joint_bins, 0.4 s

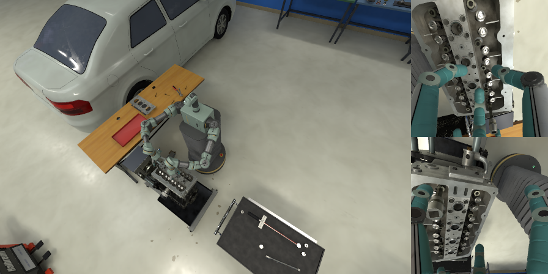R joints 94 22 -86 78 141 -119 -68, 544 -94 1009, -13 9 -99, -96 25 14, 142, tips 0 -83 146, 71 41 147, -71 41 147. L joints 81 21 -60 83 123 -141 -52, 601 126 1024, 18 0 -98, 92 34 17, 44, tips 0 30 147, 26 -15 147, -26 -15 147. Torso joints 361. Base. Camera 748 730 2515, -36 -34 -87, -57 82 -9

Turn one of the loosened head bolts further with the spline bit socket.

129 111 127 121 126 132 135 255 128 128 128 128 128 128 128 128 128 128 128 128 128 128 128 128 78 128 128 128 128 128 128 128 128 128 128 128 128 128
